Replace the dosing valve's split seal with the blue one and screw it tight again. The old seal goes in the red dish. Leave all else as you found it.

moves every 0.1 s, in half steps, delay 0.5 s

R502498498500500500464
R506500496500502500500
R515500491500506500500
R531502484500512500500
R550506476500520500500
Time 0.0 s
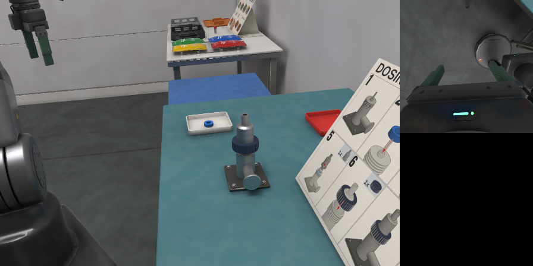C527 R397555478500600500565500424110e412468391

R571510467500528500500
R589512456500536500500
R606514450500542500500
R614514446500546500500
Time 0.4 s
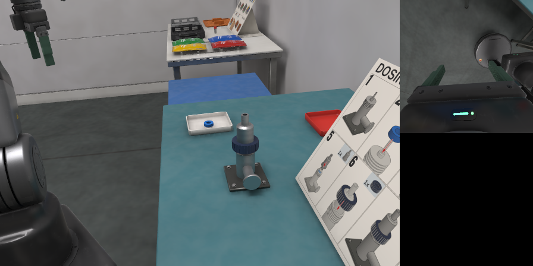C527 R399555477500600500562500422096e412468390

R618514445500548500500
R620516445500548498500
R621516443500548498500
R620516445500548498500
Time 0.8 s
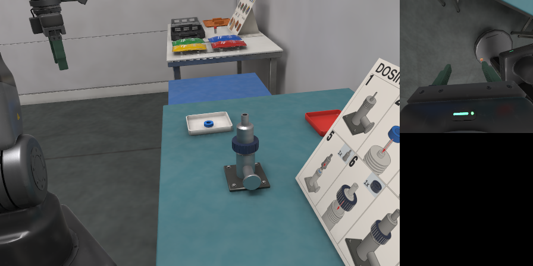C527 R418558468500600500539500408074e418466382

R621516443498548498500
R620516445498548498500
R620518445500550498500
R620518445500550498500
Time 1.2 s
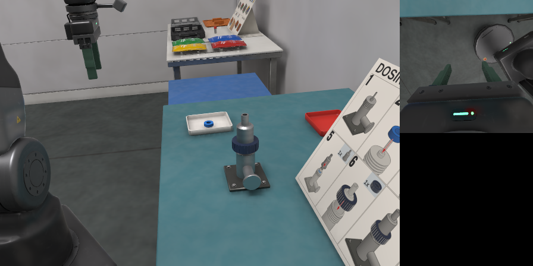C527 R443561456499600500505500400074e421465374

R620516445498548498500
R620516445498548498500
R620516445498548498500
R620516445498548498500
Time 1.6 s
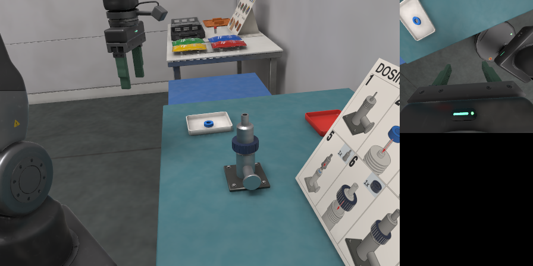C527 R469565444499600501469500405074e423465375

R616516446498546498500
R610516450500544498500
R593512457500538498500
R577510464498532498500
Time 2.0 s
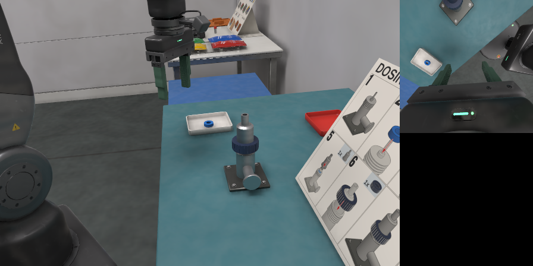C527 R494568432499600501438500422074e431466381

R554506474498522498500
R533504484500514498500
R517502491
hold
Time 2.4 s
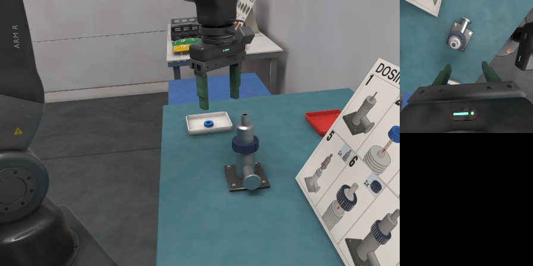C527 R516572421499600501416500445074e443469386

hold
hold
hold
R498498500500502500500
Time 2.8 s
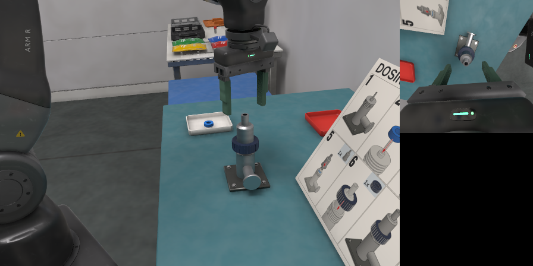C527 R525573417500600501410500456074e449471387

hold
hold
hold
hold
hold
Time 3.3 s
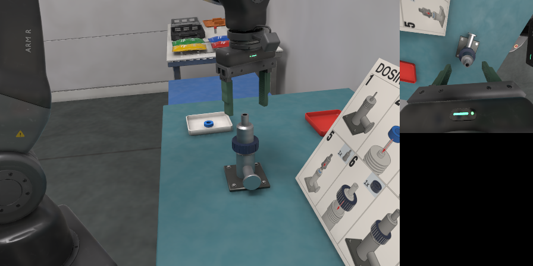C527 R525573417500600500410500456074e449471387

R496498500
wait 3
R498500498500504500500
R498504498500510500500
R498510500500520500500
R498514500500528500500
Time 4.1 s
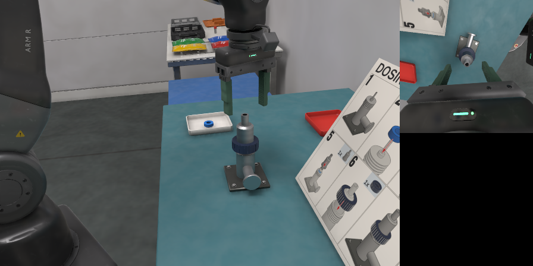C527 R525573417500600500410500456074e449471387

R498520500500540500500
R498524500500550500500
R498532500500562500500
R496536500498570500500
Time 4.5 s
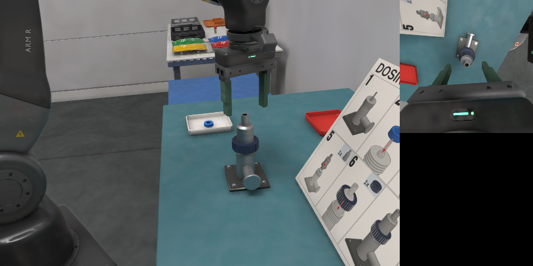C527 R525574417500600500407500464074e449471387

R496536500500574500500
R496534500500572500500
R496532498500564500500
R498528500500554498500
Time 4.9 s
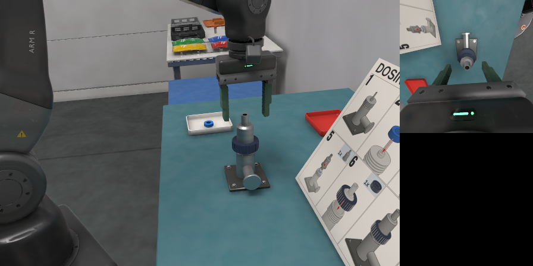C527 R525579417500600500400500499074e452472389

R498524500500544498500
R496524500500532500500
R496524500500518500500
R498524500500508500472
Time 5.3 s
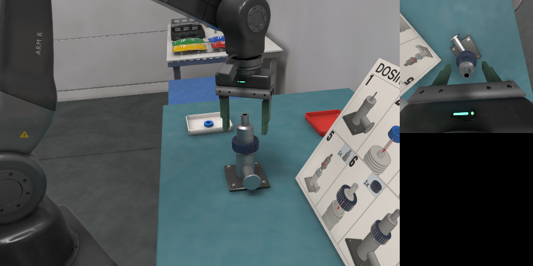C527 R524587418499600500413499549074e455473391

R498516498
hold
R498500498
hold
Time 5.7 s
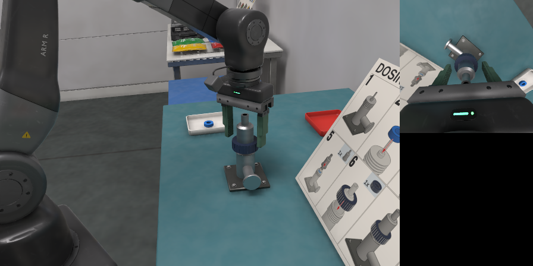C527 R524593418500600500427500569074e457475393

R498500500
R498500500500500500490
R498500500500500500490
hold
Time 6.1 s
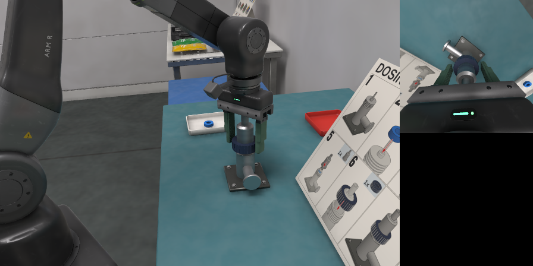C527 R524595417500600500428500570056e459475394

hold
R498500500500470500500
R498500500500438500500
R498500500500412500500
R498500500500398500500
R498500500500392500500
R498500502500390500500
R496500502500390500500
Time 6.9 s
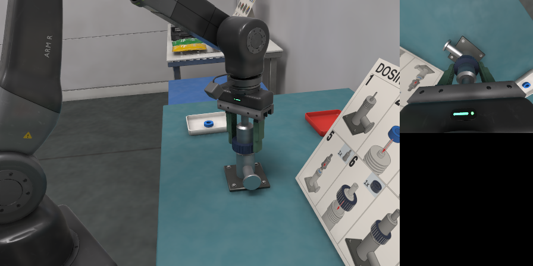C527 R524595417500600500419500559055e459475394

R496500502502390500500
R496500500500390500500
R496500500500392500500
R496500500500392502500
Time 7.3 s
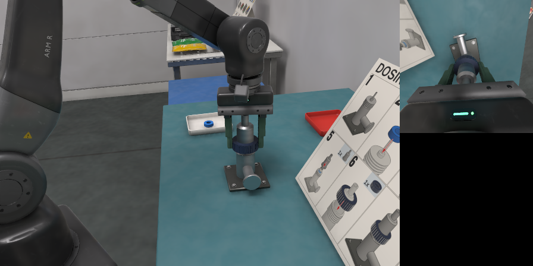C527 R524595417500600500401500489055e459475394

R496500500500390502500
R496500500500390502500
R494500500500392500500
R494500500500392500500
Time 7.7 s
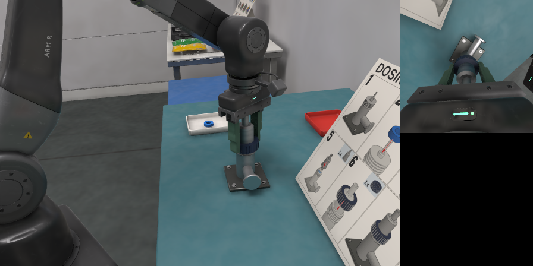C527 R525595417500600500440500420055e459475394

R494500500500390502500
R494500498500390502500
R496500498500390502500
R496500498500392502500
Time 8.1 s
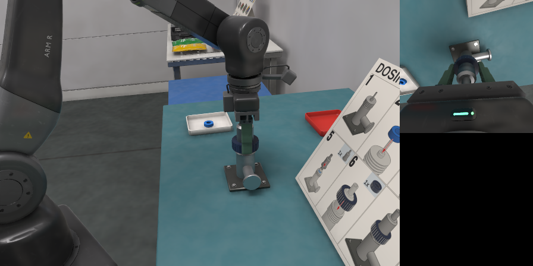C527 R525595418500600500516500401055e458475394

R496500498500392502500
R496500498500390500500
R496500498500390500500
R496500498500392500500
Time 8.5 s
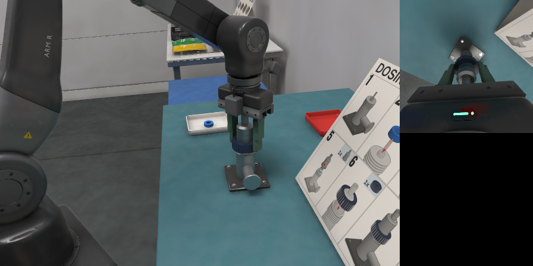C527 R524595418500600500582500443055e458475393

R496502498500392500500
R498502498500390500500
R498502498500390500500
R498502498500392500500
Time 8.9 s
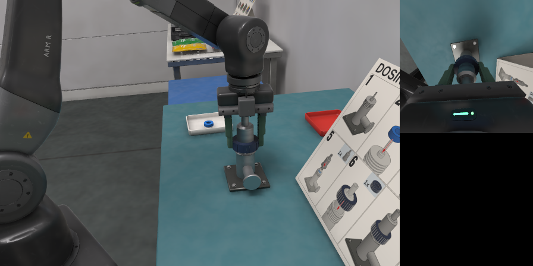C527 R524594418500600500598500520055e458475393

R498502498500396500510
R498502498500418500507
R498502498500444500511
R498502500500472500500
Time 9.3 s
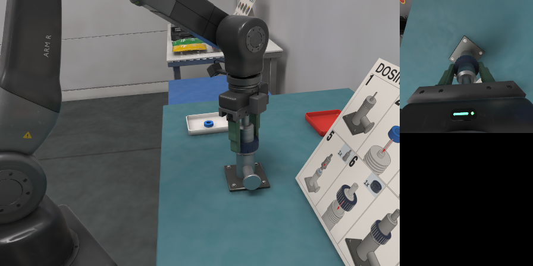C527 R524594418500600500554500584055e458475393

hold
hold
R500498498500500500500
hold
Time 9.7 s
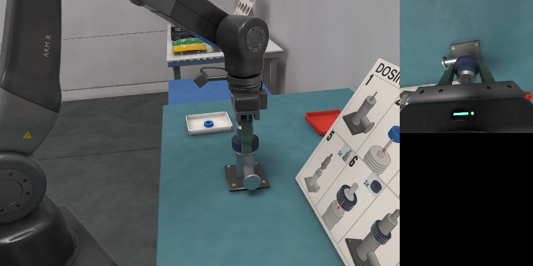C527 R524595418500600500490500599065e458475393

hold
R498498500
hold
hold
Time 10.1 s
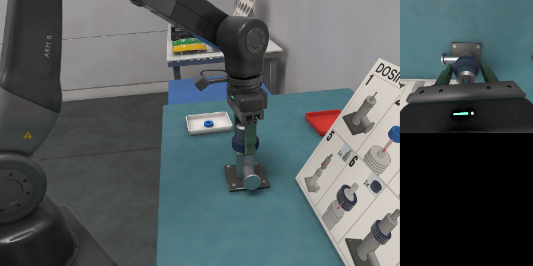C527 R524595418500600500482500598066e459475394

R498498500500530500500
R498498500500560500500
R498500500500584498500
R498500498500600498500
R498498498500608500500
R498498498500610502500
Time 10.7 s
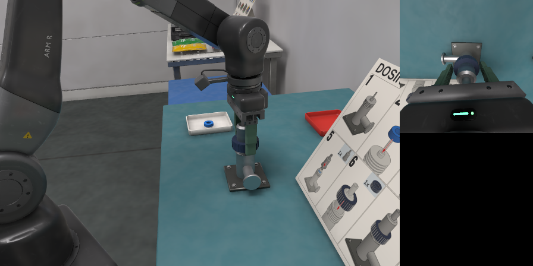C527 R524595418499600500484500599066e459475394

R498500500500610500500
R498500500498608500500
R498498500500608500500
R498498498500610500500
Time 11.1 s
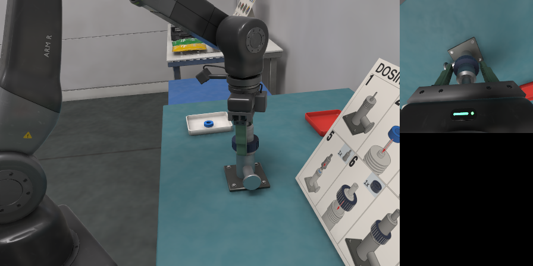C527 R524595418500600500547500588066e458475393

R498498498500610500500
R498500500500608500500
R498500500500608500500
R498498500500608500500
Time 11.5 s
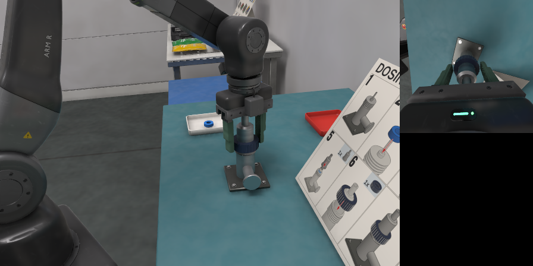C527 R524595418500600500596500527066e459475394

R498498498500610500500
R498498498500610500500
R498500498500608500500
R500498500500608500500
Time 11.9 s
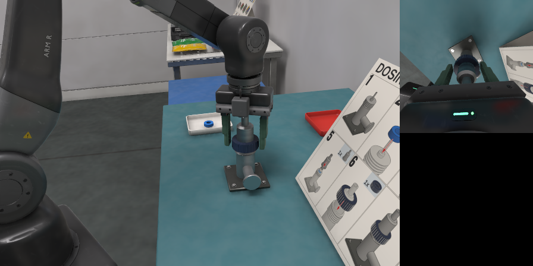C527 R524595418500600500591500458066e459475393

R498498500500610500500
R498498500500610500500
R498500500500608500500
R498500500500608500500
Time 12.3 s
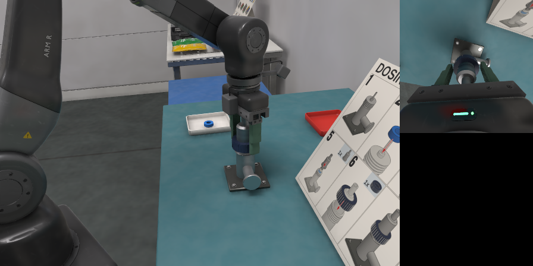C527 R524595417500600500522500403066e459475393

R498498498500608500500
R498498498500610498500
R500498500500610498500
R498498500500608500500
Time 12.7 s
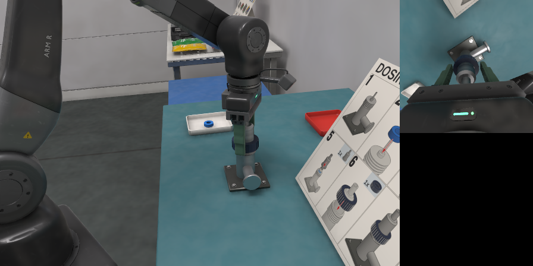C527 R524595418500600500445500416066e459475394

R498500498500608500500
R498500498500604500480
R498498500500582500500
R498498500500556500500
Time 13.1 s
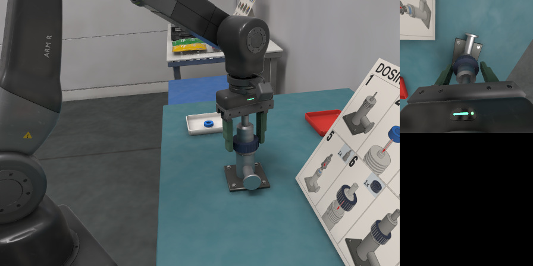C527 R524595417500600500402500482066e458475393

R498498500500528500500
hold
hold
R498500500500500500490
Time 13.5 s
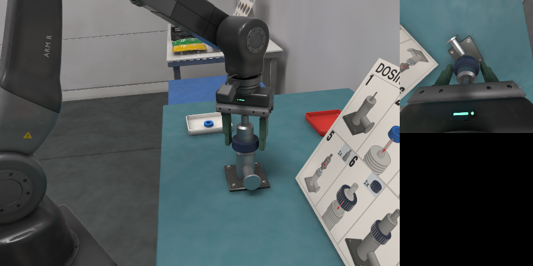C527 R524595417500600500416500555066e459475393

hold
R498500500500496500500
R498498500500470500500
R498498500500442500500
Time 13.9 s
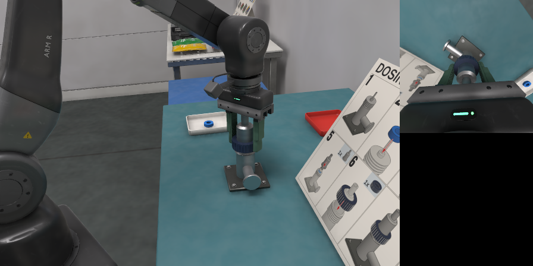C527 R524595418500600500428500569055e459475393

R498498500500416500500
R498498500500400500500
R498498500500392500500
R498498500500390500500
R498498500500390500500
R498498500500392500500
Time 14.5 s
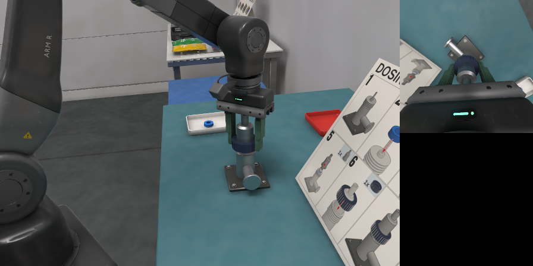C527 R524595418500600500411500546055e459475393

R498498500500392500500
R498498500500390500500
R496498500500390500500
R496498500500392500500
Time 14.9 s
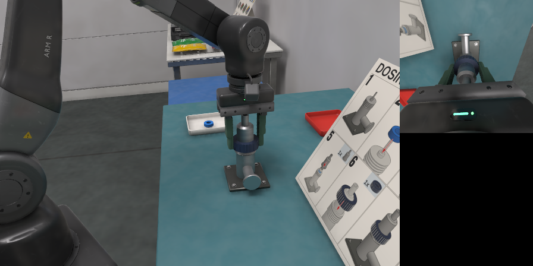C527 R524594417500600500405500469055e459475394

R496498498500392500500
R496498498500390500500
R496498498500390502500
R496498498500390502500
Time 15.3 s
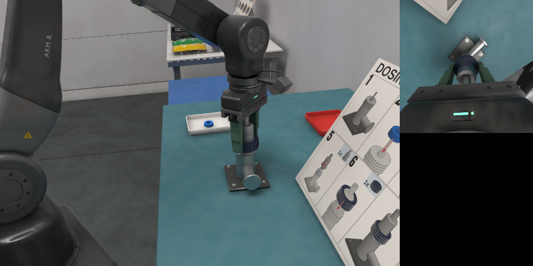C527 R524594418500600500457500410055e458475393

R496498498500392500500
R496498498500392500500
R496498498500390502500
R496498498500390502500
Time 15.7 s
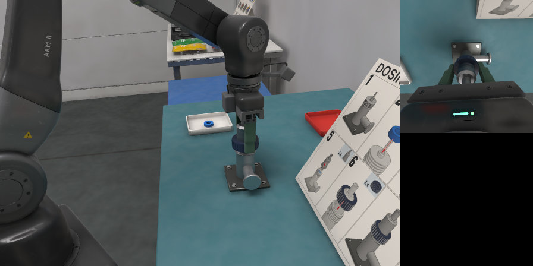C527 R524594418500600500535500406055e458475393

R498498498500392500500
R498498498500392500500
R498498498500390500500
R498498498500390500500
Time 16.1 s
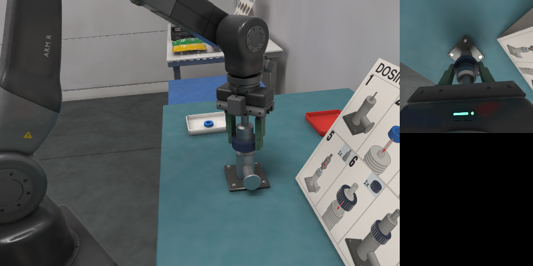C527 R524594418500600500592500460055e458475393

R498498498500392500500
R498498498500392500500
R498498498500390500500
R498498498500394500510
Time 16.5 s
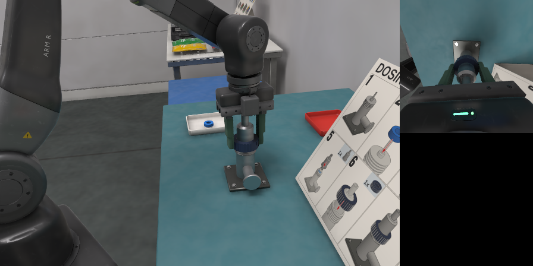C527 R524594418500600500592500539055e458475393

R498498498500418500507
R498498498500446500511
R498498498500472500500
hold
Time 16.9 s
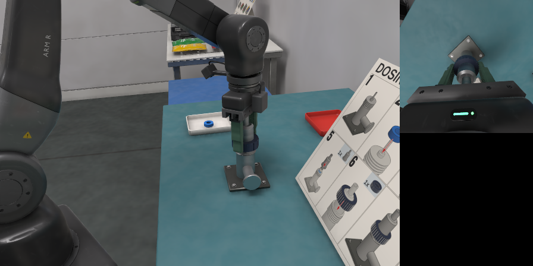C527 R524594418500600500536500593055e458475393

hold
hold
hold
hold
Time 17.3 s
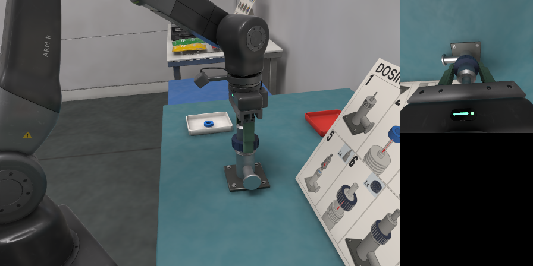C527 R524594418500600500483500599062e458475393

hold
R498500500500528500500
R498500500500560500500
R498498500500586500500
R498498498498600500500
R498498498498608500500
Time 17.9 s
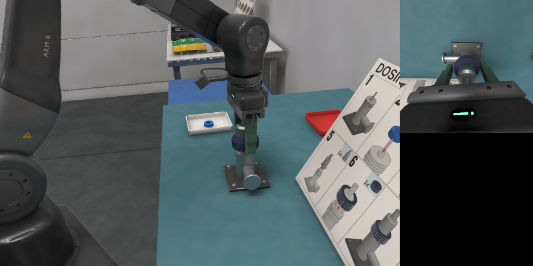C527 R524594417500600500482500598066e458475393

R498500500500610500500
R498498500500608500500
R500498500500608500500
R500498500500610498500
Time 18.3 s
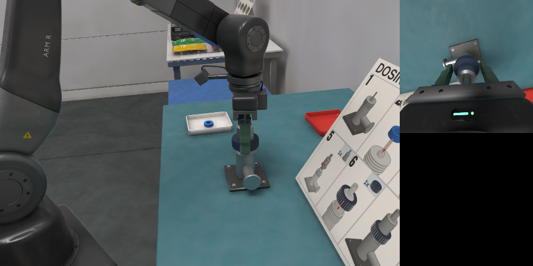C527 R524594418500600500529500596066e458475393

R498500498500610500500
R496500498500608500500
R498500500500608500500
R498498500500608500500
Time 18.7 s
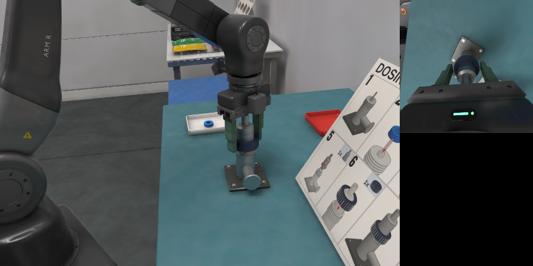C527 R524594418499600500589501546066e458475393

R498498500500610500500
R498498498500610500500
R498498500500608500500
R498498500500608500500
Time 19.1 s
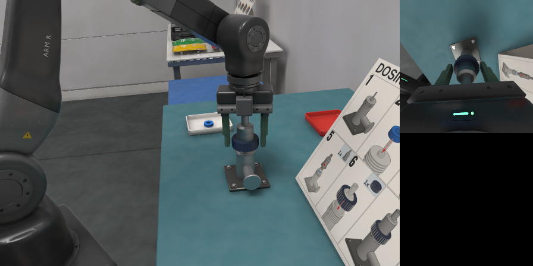C527 R524594417500600500594500467066e458475393

R498500500500610500500
R498500498500610500500
R498498498500608500500
R498498498500608500500
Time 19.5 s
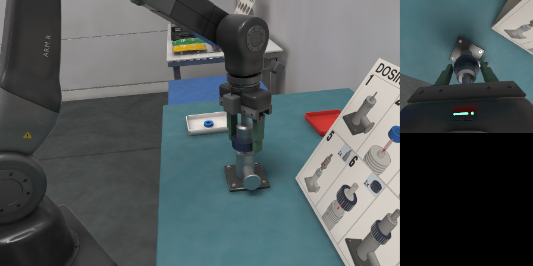C527 R524594417500600500542500409066e458475393

R500498500500610500500
R500500500500610500500
R498500500500608500500
R498498500500608500500
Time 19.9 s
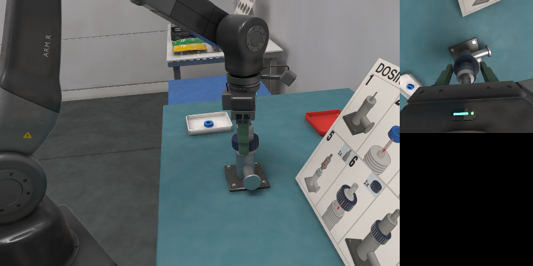C527 R524594417500600500463500407066e458475393

R498498500500608498500
R498498498500610498500
R498498498500604500480
R498498500500582500500
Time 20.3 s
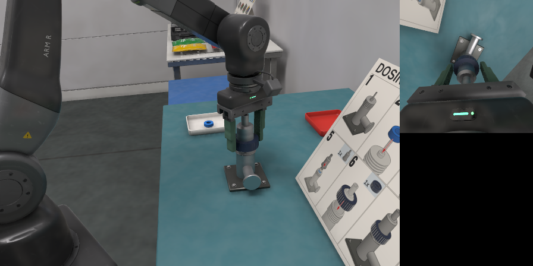C527 R524594418499600500407499462066e458475393

R498500500500556500500
R498500500500528500500
hold
hold
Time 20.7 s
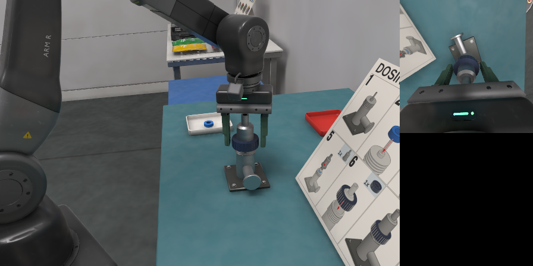C527 R524594417500600500409500540066e458475393

R498500498500500500490
hold
R498500498500494500500
R498500498500470500500
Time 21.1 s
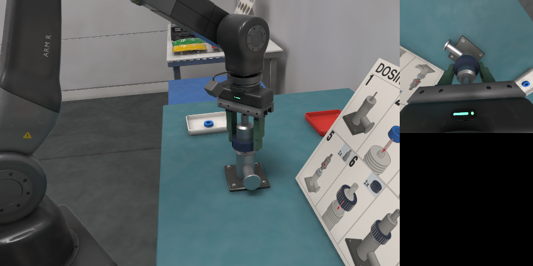C527 R524594418500600500428500569056e458475393

R498498498500442500500
R498498498500416500500
R498498500500400500500
R498498500500394500500
R498498500500392500500
R498498498500390500500
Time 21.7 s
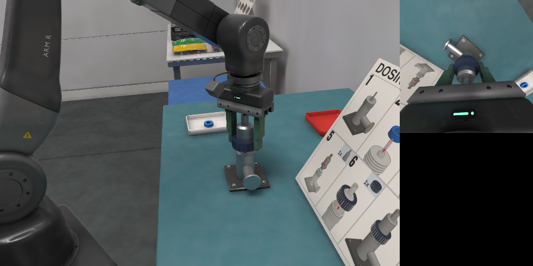C527 R524594418500600500419500558056e458475393

R498498498500390500500
R498498498500390500500
R498498498500390500500
R498498498500392500500
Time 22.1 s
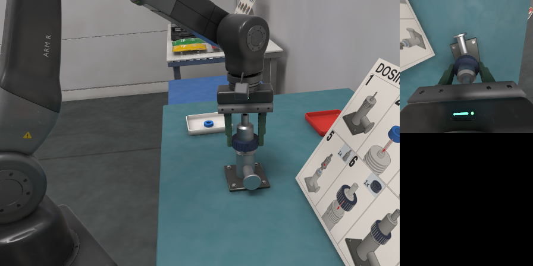C527 R524594418500600500401500489056e458475393

R498498498500392500500
R498498498500390500500
R496498498500390500500
R496498498500392500500
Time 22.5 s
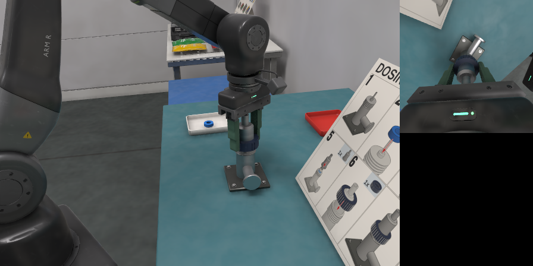C527 R524594418500600500440500420056e458475393

R496498498500392500500
R498498498500390500500
R498498498500390500500
R498498498500390500500
